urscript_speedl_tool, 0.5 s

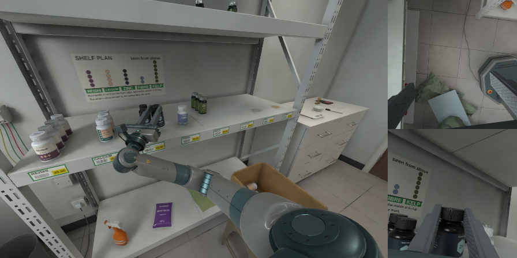R -172 213 598, 17 -36 92, 98 -5 -20, 38. L -710 2 -103, 0 100 0, 76 0 64, 128. Base. Head -40 28. Camera 1107, 0 46 89, 100 0 0

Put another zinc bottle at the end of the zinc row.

speedl(in_tool([-0.056, -0.060, -0.012, -0.05, -0.10, 0.05]), a=5) # right
rq_move(254) # right
speedl(in_tool([0.000, 0.000, 0.000, 0.00, 0.00, 0.00]), a=5) # left
rq_move(0) # left
set_base([0.000, 0.000, 0.000])
set_head([0.00, 0.00])
